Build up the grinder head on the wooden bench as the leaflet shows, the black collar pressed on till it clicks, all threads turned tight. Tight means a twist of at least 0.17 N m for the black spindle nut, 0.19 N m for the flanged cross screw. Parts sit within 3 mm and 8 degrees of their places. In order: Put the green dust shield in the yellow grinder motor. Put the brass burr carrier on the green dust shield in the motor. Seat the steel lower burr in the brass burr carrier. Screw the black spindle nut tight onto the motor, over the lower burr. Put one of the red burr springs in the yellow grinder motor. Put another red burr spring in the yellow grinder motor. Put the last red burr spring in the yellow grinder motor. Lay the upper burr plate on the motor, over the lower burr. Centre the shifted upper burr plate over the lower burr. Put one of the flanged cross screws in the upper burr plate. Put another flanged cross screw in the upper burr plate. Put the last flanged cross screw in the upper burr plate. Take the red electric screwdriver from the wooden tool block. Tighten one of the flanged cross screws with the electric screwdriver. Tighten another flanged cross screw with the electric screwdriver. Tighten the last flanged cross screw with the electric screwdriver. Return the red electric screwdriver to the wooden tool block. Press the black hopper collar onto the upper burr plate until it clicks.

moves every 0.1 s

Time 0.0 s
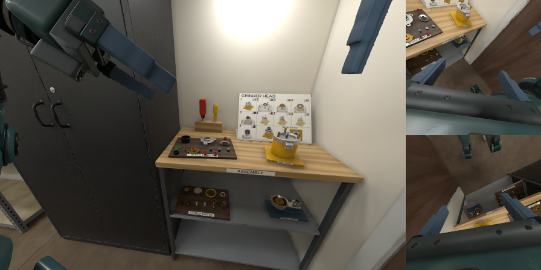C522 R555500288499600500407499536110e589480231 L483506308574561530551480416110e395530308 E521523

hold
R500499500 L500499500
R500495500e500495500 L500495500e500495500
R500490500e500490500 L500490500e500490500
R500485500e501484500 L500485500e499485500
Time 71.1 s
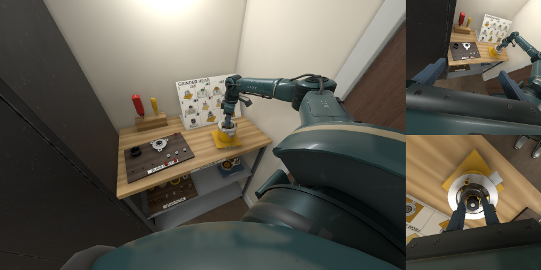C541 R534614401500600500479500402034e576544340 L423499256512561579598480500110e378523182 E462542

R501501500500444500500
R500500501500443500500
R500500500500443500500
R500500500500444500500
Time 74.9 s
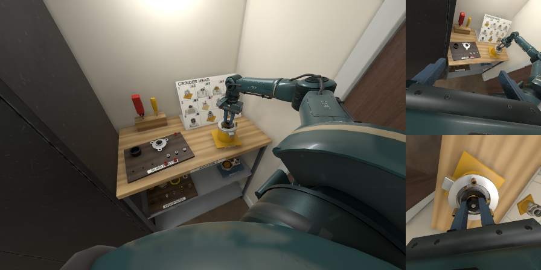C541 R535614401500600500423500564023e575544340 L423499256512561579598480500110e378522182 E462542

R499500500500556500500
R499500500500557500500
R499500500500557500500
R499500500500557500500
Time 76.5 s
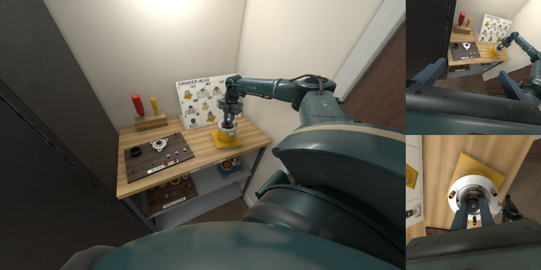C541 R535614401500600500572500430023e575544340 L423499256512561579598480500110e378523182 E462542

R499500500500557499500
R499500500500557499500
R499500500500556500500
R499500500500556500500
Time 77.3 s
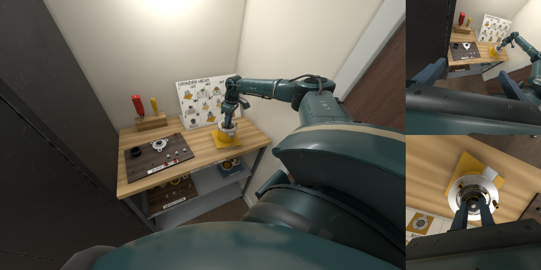C541 R535615401500600500443500418023e575544340 L423499256512561579598480500110e378523182 E462542

hold
hold
R501500500
R501500500500496500500
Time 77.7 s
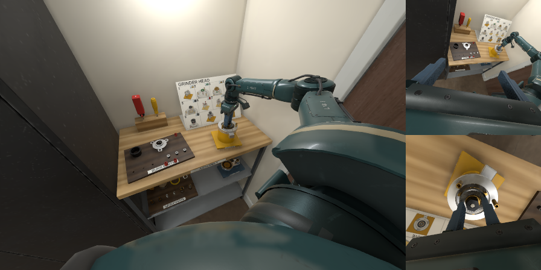C541 R534615401500600500443500418034e575544340 L423499256512561579598480500110e378523182 E462542

R501500500500478500500e500496501
R500500500500457500500
R500499500500446500500
R500500500500444500500
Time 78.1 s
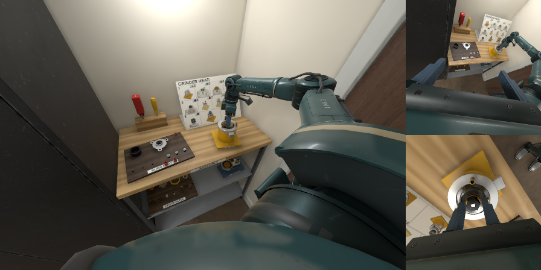C541 R535614401500600500498500400034e575543340 L423499257512561579598480500110e378522182 E462542

R501500500500443500500
R500500500500443500500
R500500500500443500500
R500500500500444500500
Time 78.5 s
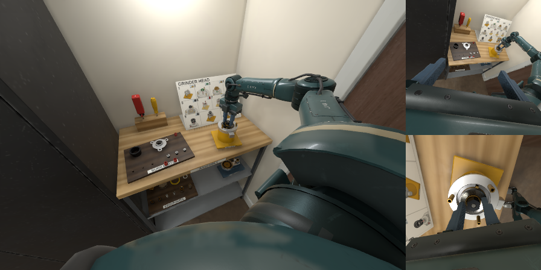C541 R534614401500600500571500430034e575544340 L423499256512561579598480500110e378522182 E462542

R500500500500444500500
R500500500500444500500e500497500
R500500500500443500500
R500500500500443500500
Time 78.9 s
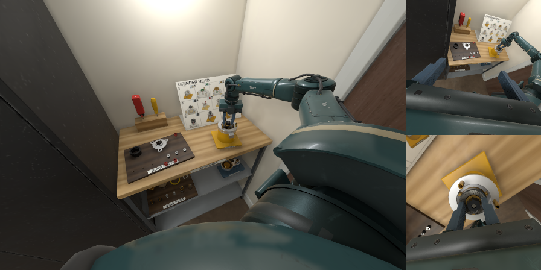C541 R535615401500600500600500503034e575544340 L423499256512561579598480500110e378523182 E462542

R500501500500443500500
R500500500500444500500
R500500500500444500500
R500500500500444500500
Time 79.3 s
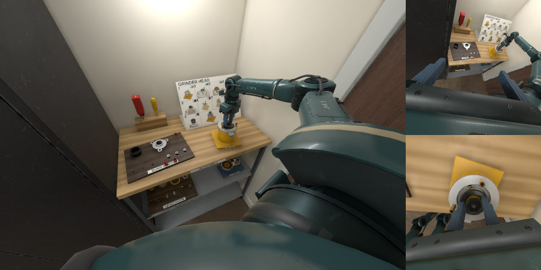C541 R534615401500600501567499574034e575544340 L423499256512561579598480500110e378523182 E462542

R500500500500443500500
R501500500500443500500e500497501
R501500500499444500500
R500499501500444500500
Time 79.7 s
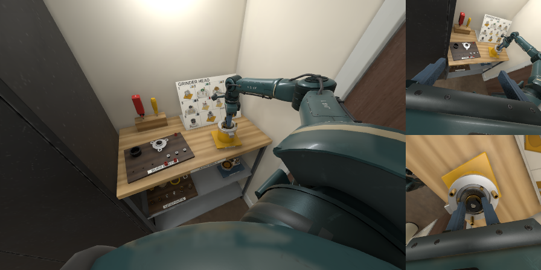C541 R535615401500600500494500600034e575544340 L423499256512561579598480500110e378523182 E462542

R499500500500443500500
R500500500500443500500
R500501500499443500500
R500500500500444500500
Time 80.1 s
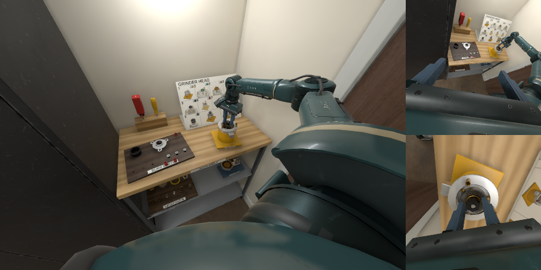C541 R535615401500600500423500564034e575544340 L423499256512561579598480500110e378523182 E462542

R500500500500444500500
R500500500500447500500
R500500500500466500500
R500500500500486500500
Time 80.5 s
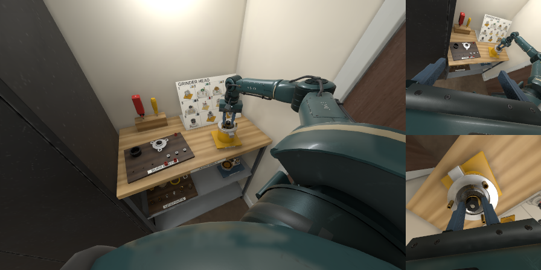C541 R535615401500600501400500510034e576545340 L423499256512561579598480500110e378523182 E462542

hold
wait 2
R500500500500500500481
hold
hold
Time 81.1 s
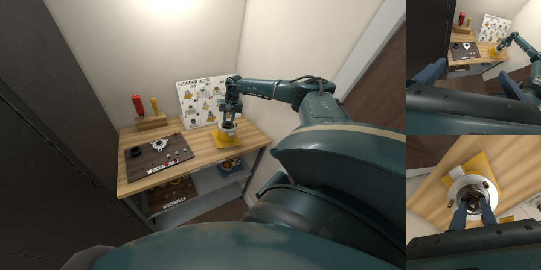C541 R535615401500600501400500509024e576545339 L423499256512561579598480500110e378523182 E462542

hold
hold
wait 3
R499500500500523500500e499496501
R499500500500545500500
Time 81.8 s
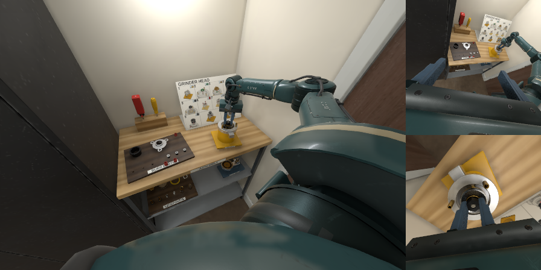C541 R535614401500600501402500519023e576544340 L423499256512561579598480500110e378523182 E462542

R499500500500556500500
R499500500500556500500
R499500500500557500500
R499500500500557500500
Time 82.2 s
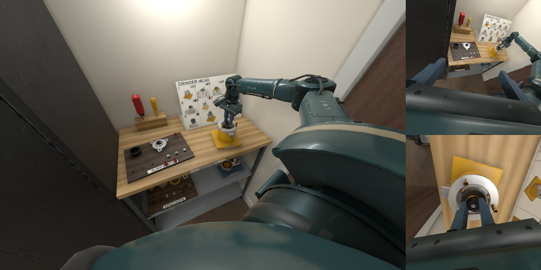C541 R535614401500600500446500584023e575544340 L423499256512561579598480500110e378523182 E462542

R499500500500557500500
R499500500500557500500
R499500500500557500500e499497501
R499500500500556500500
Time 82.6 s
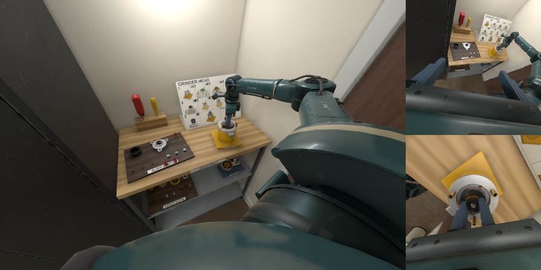C541 R535615401500600500523500597023e575544340 L423499256512561579598480500110e378523182 E462542

R499500500500556500500
R499500500500557500500
R499500500500557500500
R499500500500557500500
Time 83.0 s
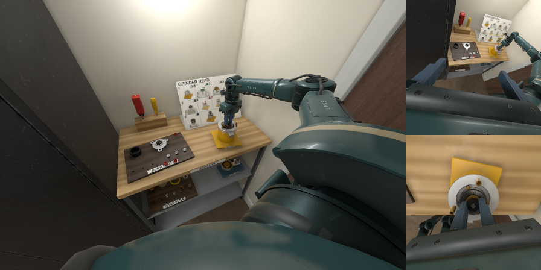C541 R535615401500600500586500551023e575544340 L423499256512561579598480500110e378523182 E462542

R499500500500557500500
R499500500500557500500
R499500500500557500500e499497501
R499500500500556500500
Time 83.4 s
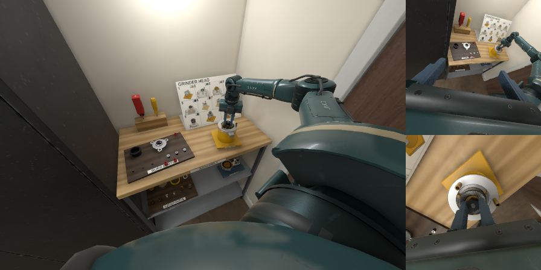C541 R535615401500600500596500472023e575544340 L423499256512561579598480500110e378523182 E462542

R499500500500556500500
R499500500500557499500
R499500500500557499500
R500500500500554500500
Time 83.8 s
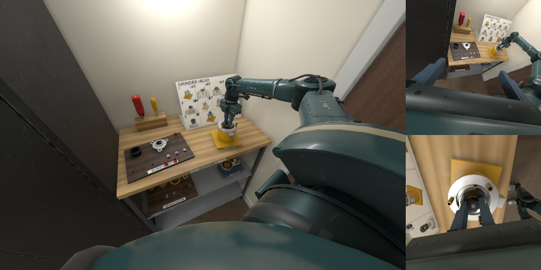C541 R535615401500600500546500411023e575544340 L423499256512561579598480500110e378523182 E462542

R500500500500540500500
R500500500500525500500
R499500500500517500500
R499500500500515500500
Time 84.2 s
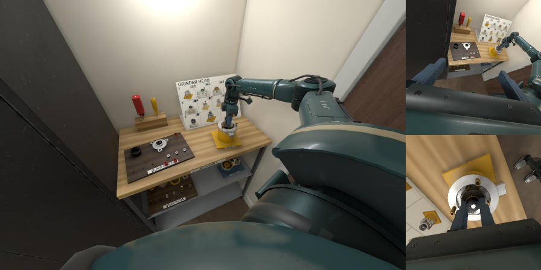C541 R535615401500600500504500400023e575544340 L423499256512561579598480500110e378523182 E462542

R499500500500514500500
R500500500500514500500
hold
R500500500500505500500
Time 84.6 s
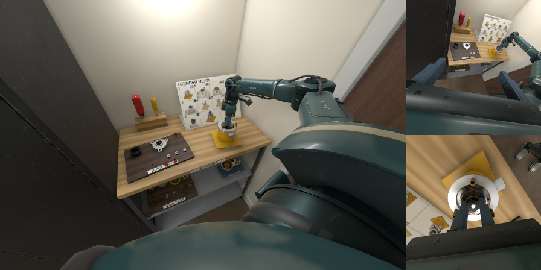C541 R535615401500600500488500401023e575544340 L423499256512561579598480500110e378523182 E462542

hold
hold
R500500500500501500511
hold
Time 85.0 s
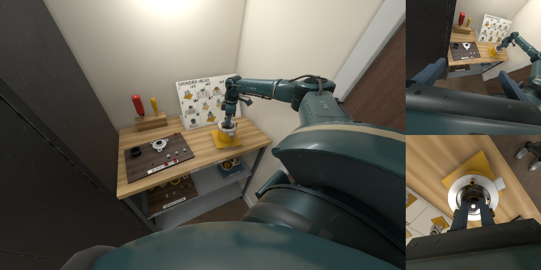C541 R535615401500600500487500401026e575544340 L423499256512561579598480500110e378523182 E462542

hold
hold
R500500500500497500500e500496500
R500500500500477500500
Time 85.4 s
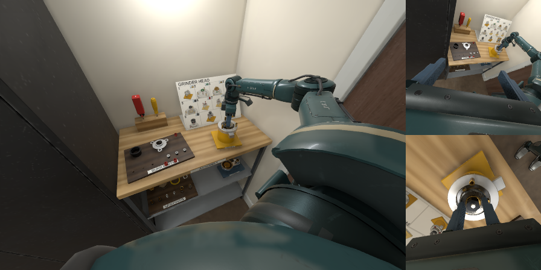C541 R535615401500600500488500401034e575544340 L423499256512561579598480500110e378523182 E462542

R499500500500456500500
R500500500500445500500
R500499500500446500500
R501492500500464499500
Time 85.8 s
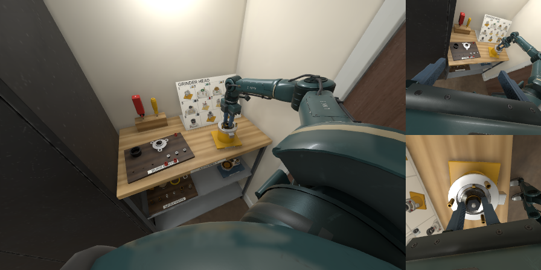C541 R534615401500600500554500416034e575544340 L423500256512561579598480500110e378523182 E462542

R499484499501484498494
R491483494504492496500
R481488488507490493500
R472494482508487492500
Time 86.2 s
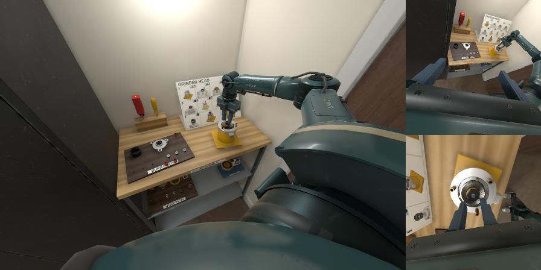C541 R531609399506600506570500428028e576542339 L423500256512561579598480500110e378523182 E462542

R466498479509486492500e493495504
R462502476509486492500e488496507
R459504474510487493500e483498508
R457505473510487493500e479501508
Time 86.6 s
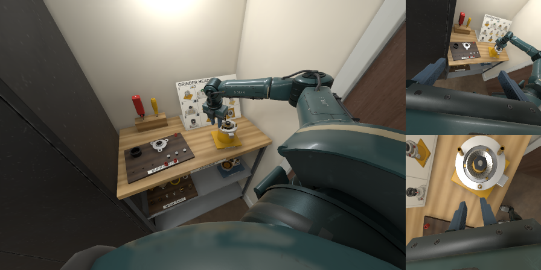C541 R515610389514597521583500444028e572541341 L423500256512561579598480500110e378523181 E462542

R457506473510486494500e474501509
R457508473510486494500e470501510
R457510473510487495500
R456511473511487496500
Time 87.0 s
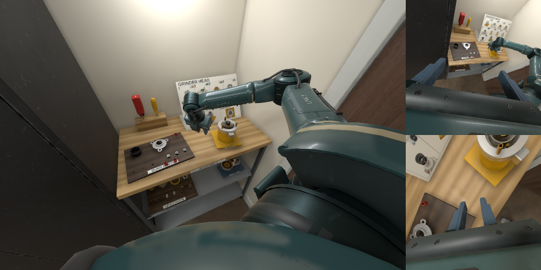C541 R497612378516591538592500461028e560541345 L423499257512561579598480500110e378523182 E462542

R456513474511487496500
R457514474511487497500
R458517475511486497500e455509502
R460520476512486498500
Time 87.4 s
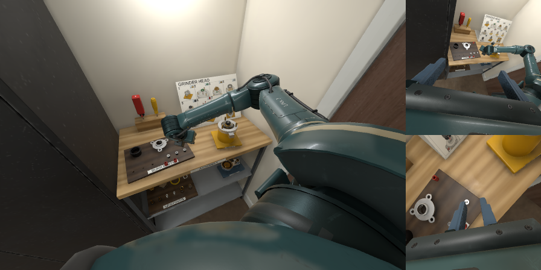C541 R480618367512583555598500479028e542545347 L423499257512561579598480500110e378523182 E462542

R462522478512487498500
R470524482510488499500
R478523488508490500500
R488519494506493500500
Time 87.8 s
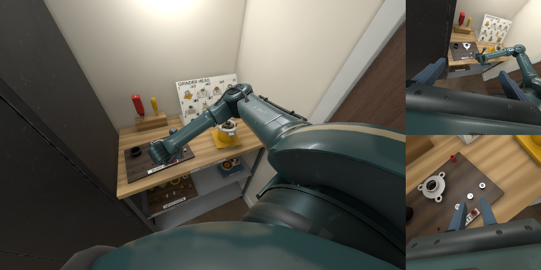C541 R467628359503574568600500496028e527552346 L423499256512561579598480500110e378523182 E462542

R494515497504495500500
R498508499
hold
R500500500
hold
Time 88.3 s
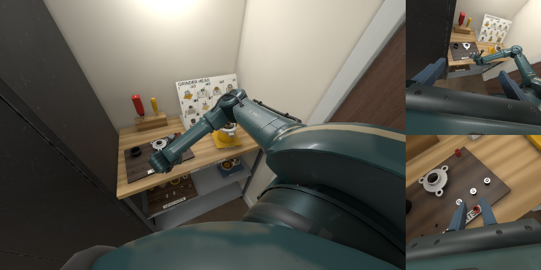C541 R465632358500571570600500501028e525555345 L423499256512561579598480500110e378523182 E462542

R500501501
R500508501
R500515500
R500517499
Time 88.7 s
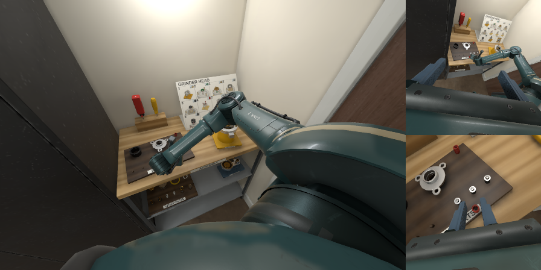C541 R465636358500571570600500501028e525557344 L423499256512561579598480500110e378523182 E462542

R500515499
R500508500e497502499
R501503500
hold
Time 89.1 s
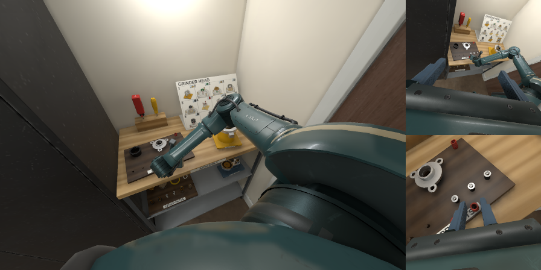C541 R465639358500571570600500501028e523558344 L423499256512561579598480500110e378523182 E462542

R500500500500500500484
hold
hold
hold
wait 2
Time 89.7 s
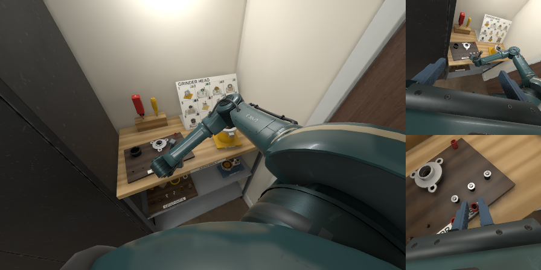C541 R465639358500571570600500501016e523558344 L423499256512561579598480500110e378523182 E462542

hold
hold
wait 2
R501489500
R503477502500501500500
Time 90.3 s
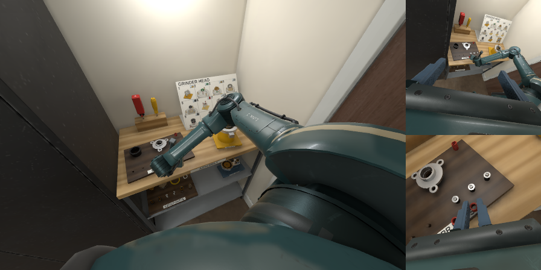C541 R465636358500571570600500501016e524558344 L423499256512561579598480500110e378523182 E462542

R511465510500504500500
R521461518500507500500
R531462525500508500500e532472508
R537467530500508500500
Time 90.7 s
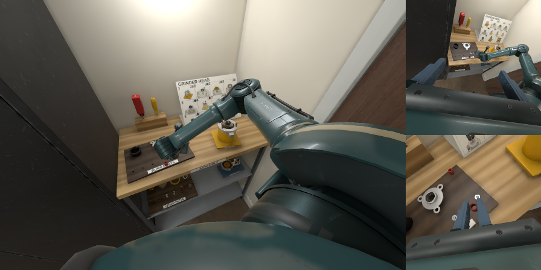C541 R475621366506571570600500492016e533548347 L423499256512560579598480500110e378523182 E462542

R540473533500508500500
R541478534500508499500
R542481534500508499500
R543483535500508500500
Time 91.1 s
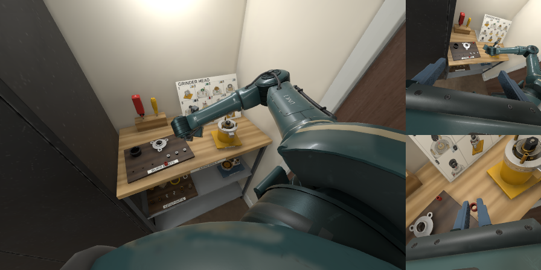C541 R492611380514571569598499480016e551542347 L423499256512560579598480500110e378523182 E462542

R544485536500508500500e538490493
R545487536500508500500e534491492
R544488536501508500500e529495492
R544490536501508500500e527496491
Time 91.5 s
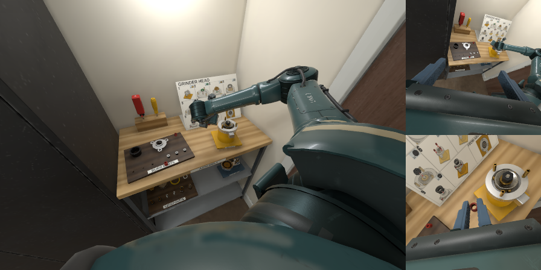C541 R510606395522571567595500469016e565539344 L423499256512560579598480500110e378523182 E462542

R545492536500508500500
R544494535500508500500
R539497531500508500500
R532501526500508499500
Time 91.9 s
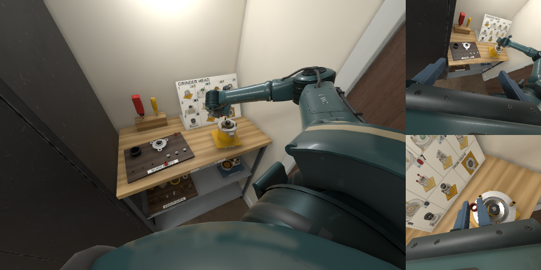C541 R528604409529571564591500458016e573539341 L423499256512561579598480500110e378522182 E462542

R523504518500507499500
R514506511501505500500
R506504505
hold
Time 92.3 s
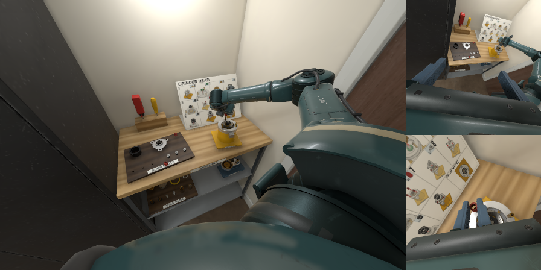C541 R533606413533571563588500453016e573540341 L423499256512561579598480500110e378522182 E462542

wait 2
R500503500
R500505500
R500506500
R500505500
